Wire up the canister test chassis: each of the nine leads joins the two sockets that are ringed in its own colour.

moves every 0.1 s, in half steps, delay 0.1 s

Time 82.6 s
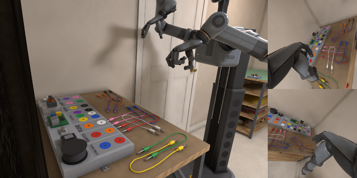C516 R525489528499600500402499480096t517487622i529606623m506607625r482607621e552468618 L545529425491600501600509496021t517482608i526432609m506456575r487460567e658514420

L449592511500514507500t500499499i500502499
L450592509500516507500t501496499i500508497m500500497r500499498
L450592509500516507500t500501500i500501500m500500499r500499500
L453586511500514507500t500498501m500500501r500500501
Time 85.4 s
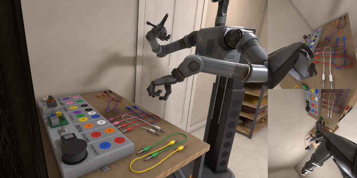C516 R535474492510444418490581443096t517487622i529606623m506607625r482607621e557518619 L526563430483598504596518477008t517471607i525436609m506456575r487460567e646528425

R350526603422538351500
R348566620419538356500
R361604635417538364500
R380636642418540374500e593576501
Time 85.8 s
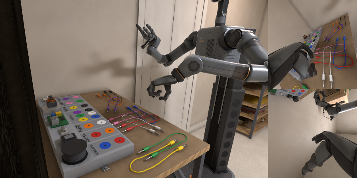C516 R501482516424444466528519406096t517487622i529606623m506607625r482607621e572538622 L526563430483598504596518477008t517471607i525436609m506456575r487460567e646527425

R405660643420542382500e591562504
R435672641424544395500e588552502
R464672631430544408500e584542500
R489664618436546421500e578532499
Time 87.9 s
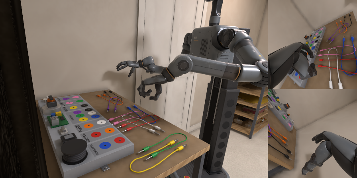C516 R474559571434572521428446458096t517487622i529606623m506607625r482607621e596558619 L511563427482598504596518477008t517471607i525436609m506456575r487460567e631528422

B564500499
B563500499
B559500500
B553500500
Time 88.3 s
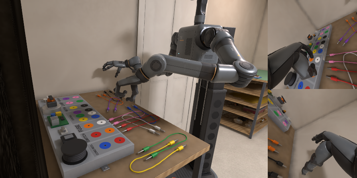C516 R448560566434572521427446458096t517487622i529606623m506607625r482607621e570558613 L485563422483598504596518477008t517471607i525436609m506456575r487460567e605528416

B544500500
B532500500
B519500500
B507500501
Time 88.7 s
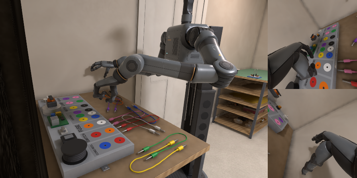C516 R428560562434572521427446458096t517487622i529606623m506607625r482607621e551558609 L465563418483598504596517477008t517471607i525436609m506456575r487460567e586528412

B501500508
B501500519
R501498498 L503500499 B503500534
B504500545
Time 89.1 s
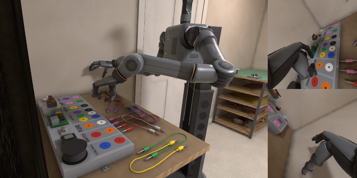C516 R427560560434572520428446457096t517487622i529606623m506607625r482607621e547558608 L465563416483598504596518478008t517471607i525436609m506456575r487460567e586528412

R497502493 L499502494 B505500555
B506500562
L506498499 B507500569
B507500574
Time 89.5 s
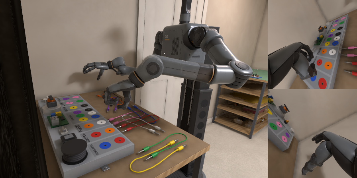C516 R422560532431572509436446446096t517487622i529606623m506607625r482607621e534558600 L484563396482598501598518494008t517471607i525436609m506456575r487460567e603527412

R498500499 B507501579
R499500497 B507501581
R501498498500498500500 B507501580
B507501577
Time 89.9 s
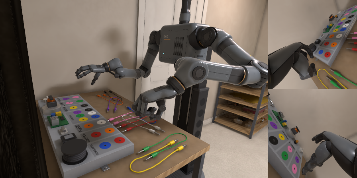C516 R424560493431572493450446433096t517487622i529606623m506607625r482607621e518558585 L515563375483598497597518517008t517471607i525436609m506456575r487460567e627527418

B507501572
B506500565
R499502502 B505500557
B505500548
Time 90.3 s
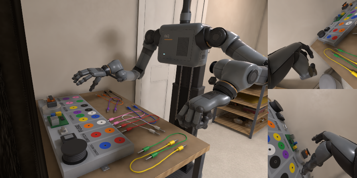C516 R434559457434572478466446423096t517487622i529606623m506607625r482607621e505558568 L548563362483598494591518537008t517471607i525436609m506456575r487460567e649527428

L499500502 B504500537
R498500503 L497500501 B503500526
R498500503500502500500 B501500513
R497500505 L494498501
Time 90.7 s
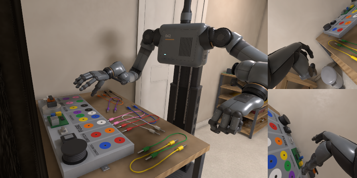C516 R442560440437572471475446420096t517487622i529606623m506607625r482607621e500558557 L566563358484598492586518547008t517471607i525436609m506456575r487460567e659527435

L496498502
R499498502
hold
hold
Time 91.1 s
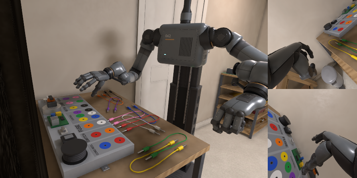C516 R442560439437572471475446420096t517487622i529606623m506607625r482607621e500558556 L567563358485598491586518548008t517471607i525436609m506456575r487460567e659528435

hold
Rm500499500
Rm500485500r501492501
Rm500453486r503463497
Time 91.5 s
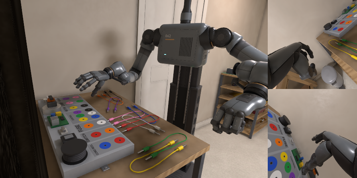C516 R442559439437572471475446420096t517487622i529606623m506607625r482607621e500558556 L567563358485598491586518548008t517471607i525436609m506456575r487460567e659528435

Ri500499500m500444466r505438472
Rm500457454r504445451
Rm500481464r502471455
Rr500493474
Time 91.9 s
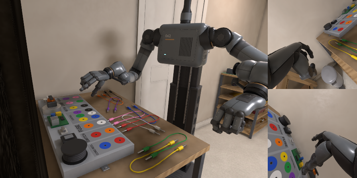C516 R442559439437572471475446420073t517487622i529605624m506549593r487546596e500558556 L567563358485598491586518548008t517471607i525436609m506456575r487460567e659528435

Rm500498494
Rr500500494
Le509482494
Rr500501497 L497500501e519452484
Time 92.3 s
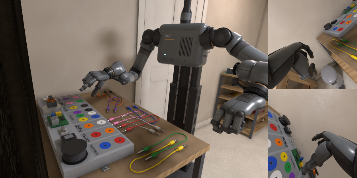C516 R442559439437572471475446420071t517487622i529605624m506544575r487539570e500558556 L567563358485598491586518548008t517471607i525436609m506456575r487460567e659528435

L497498501e525428478
Le522420476
Le515424479
Le508426479
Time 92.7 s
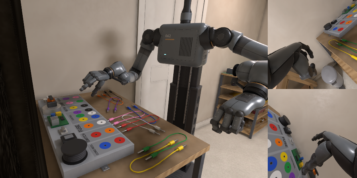C516 R442559439437572471475446420071t517487622i529605624m506544575r487540567e500558556 L567563358485598491586517548008t517471607i525436609m506456575r487460567e663514431

Le503430480
Le497436482
L497498501e495440485
Le491446485
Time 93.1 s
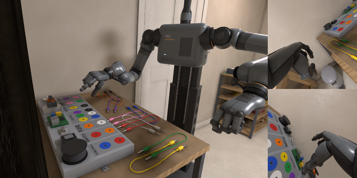C516 R442559439437572471475446420071t517487622i529605624m506544575r487540567e500558556 L567563358485598491586517549008t517471607i525436609m506456575r487460567e664500427

L500500500500502500500e491454488
Le492462490
Le491466495
Le489466491
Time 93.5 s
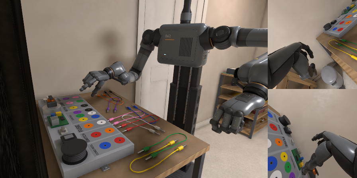C516 R442560439437572471475446420071t517487622i529605624m506544575r487540567e500558556 L567563358485598491586517548008t517471607i525436609m506456575r487460567e662490424

Re498504499 Le490470494
Ri500499501 Le490472494
R498504503499496494500t500506502i499489502 L492504509502492501500
R493504507496488488500t500511502i499483500 L477506521503482502500e500510500
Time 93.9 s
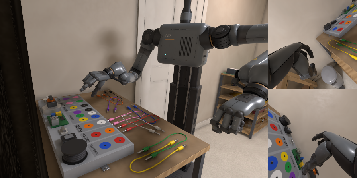C516 R442560439437572471475446420071t517487622i529605624m506544575r487540567e500558556 L567563358485598491586517548008t517471607i525436609m506456575r487460567e660483423

R492508514493482484500t500512502i499486499e469482535 L471514532506476501500
R489508514494480480500t500511500i499490493 L464512536508470502500
R488510516494476475500t500510494i500490486 L457514539510464504500
R488514516495474474500t500509491i499489486 L457518539509462505500
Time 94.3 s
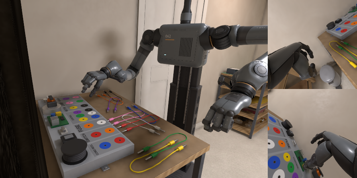C516 R441561440447576463478445419051t517498624i527588624m506544575r487540567e494554563 L563564362485599493579516560008t517471607i525436609m506456575r487460567e660487422

R489512514497474475500t500511485i499490491 L455516538506462506500
R489512514500474474500t500511488i499490497 L456516541507462507500
R491514515501474472500t500511492i499490499 L455514543509462505500
R487516520501478475500t500510497i500495500 L455516543509462505500
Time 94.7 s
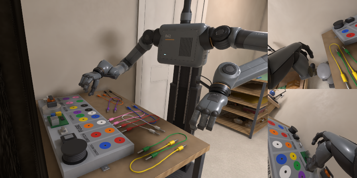C516 R439564443473583452484447417028t517514611i526573609m506544575r487540567e480541573 L552568372483598495556514582008t517471607i525436609m506456575r487460567e658499421

R484518523501482479500t500510499i500495500 L456516541506464506500
R484514518501488487500t500501499i500497499m500500499 L456518541506464506500
Rt500496500i500499500m500501500 L455518543507462507500
Rt500501500i500499500m500501500 L455516543507462507500
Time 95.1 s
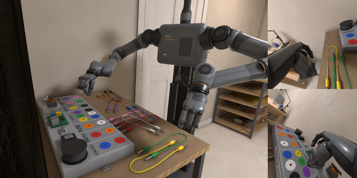C516 R437567448492586450487449415013t517525607i526566609m506544575r487540567e467522576 L543572381481598495531511595008t517471607i525436609m506456575r487460567e649513419

Rt500503500m500500501 L458516542506464506500
Rt500504500 L458518542506464506500
Rt500504500i500499500m500499500 L455518543505462508500e429554508
Rt500505499i499495498m500500498r500500499 L455516543505462508500e427548512
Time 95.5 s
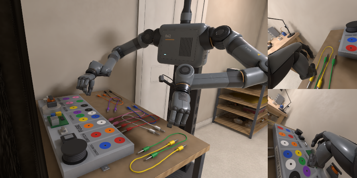C516 R437567448492586450487450415013t517525607i526565609m506544575r487540567e467521576 L533575390477597494503507600008t517471607i525436609m506456575r487460567e637527420

Rt500501500i500499500m500500499r500499500 L455516543505464508500e427546516
Rt500501499i500498499r500499500 L455518543505464508500e425546522
R502500501t500500501i500502501m500500501r500500501 L455518543504462509500e423542526
Ri500502501 L455516543502462508500
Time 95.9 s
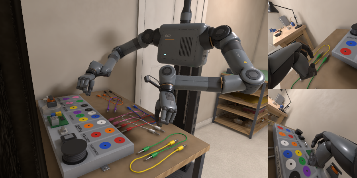C516 R437567448492586450487450415009t517528607i525562608m506544574r487540567e467521576 L523579400473596491475503597008t517471607i525436609m506456575r487460567e621537424

L455516543502464508500
L455516543502464508500
L455518543502462508500
L455520543502462508500
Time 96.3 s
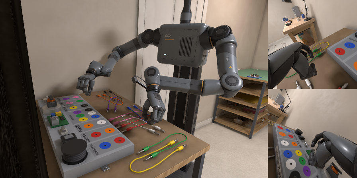C516 R437567448492586450487450415009t517528608i526564609m506544575r487540567e467521576 L514582409471594484450499586008t517471607i525436609m506456575r487460567e605544431

L455520543501464510500e429510543
R500500500 L455520543501464510500e431504544
L456522541499464509500e432502550
L459526540499464509500e435498552
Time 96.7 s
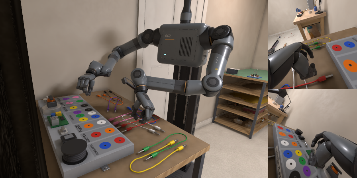C516 R437567448492586450487450415009t517528608i526564609m506544575r487540567e467521576 L504586418470592477428494569008t517471607i525436609m506456575r487460567e589547441

L460530539499468509500e439490542
L469524528500480504500e456486522
L484512514e479488504
L495504504e495494497
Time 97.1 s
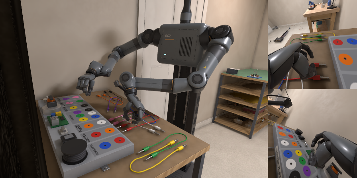C516 R437568448492586450487450415009t517528608i526564609m506544575r487540567e467521576 L496592425471591469415490552008t517471607i525436609m506456575r487460567e577545450

L500502500502500501500
hold
hold
L508518495
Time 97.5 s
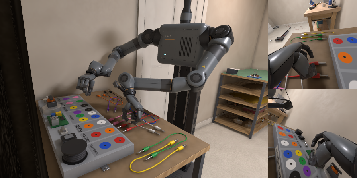C516 R437567448492586450487450415009t517528608i526564609m506544575r487540567e467521576 L495593426471591470415490551008t517471607i525436609m506456575r487460567e576545450

L515534488502502501500
L515538488
L510534492
L505528496
